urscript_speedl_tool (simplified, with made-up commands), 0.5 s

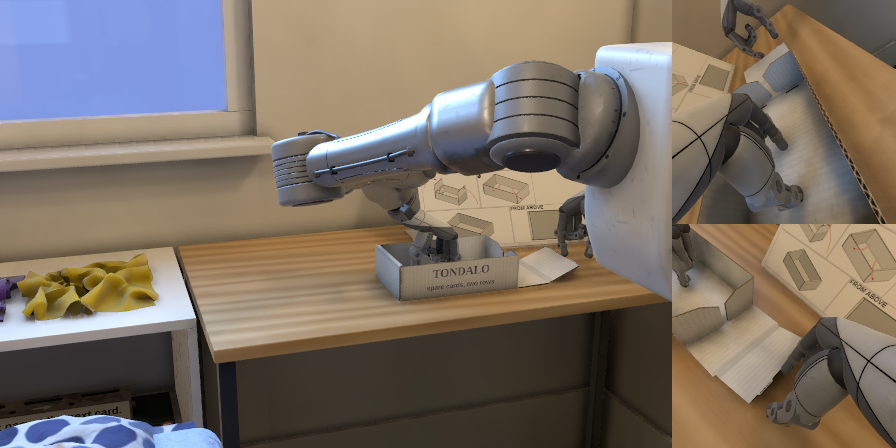R 485 495 1547, -11 93 -34, -56 22 80, 26, tips 14 21 134, 15 79 135, 7 47 80, -11 44 71. L 193 527 1491, 0 100 0, -92 0 -39, 33, tips 12 -13 134, 17 -77 134, 7 -47 79, -11 -44 70. Base. Camera 1305, 0 27 96, 100 1 0

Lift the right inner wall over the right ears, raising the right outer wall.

right: speedl(in_tool([0.066, 0.007, -0.038, 0.00, 0.00, 0.00]), a=5)
right: rq_move(184)
right: set_thumb([0.000, 0.000, 0.000])
right: set_index([0.001, 0.003, -0.001])
right: set_middle([0.000, 0.000, 0.000])
right: set_ring([0.000, 0.000, 0.000])
left: speedl(in_tool([0.000, 0.000, 0.000, 0.00, 0.00, 0.00]), a=5)
left: rq_move(167)
left: set_thumb([0.000, 0.000, 0.000])
left: set_index([0.000, 0.000, 0.000])
left: set_middle([0.000, 0.000, 0.000])
left: set_ring([0.000, 0.000, 0.000])
set_base([0.000, 0.000, 0.000])
